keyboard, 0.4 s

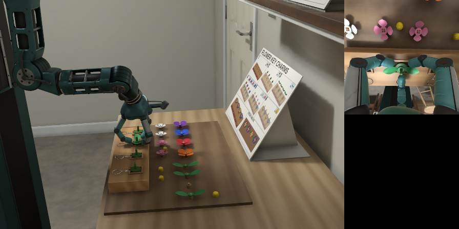R -134 542 1177, 2 100 -1, -42 0 -91, 39, tips 0 -26 136, 22 13 136, -27 16 137. Base. Camera 592, -2 36 93, 100 5 0

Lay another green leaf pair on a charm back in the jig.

> d4 r19 s4 q1 x3 middle 4 -1 0
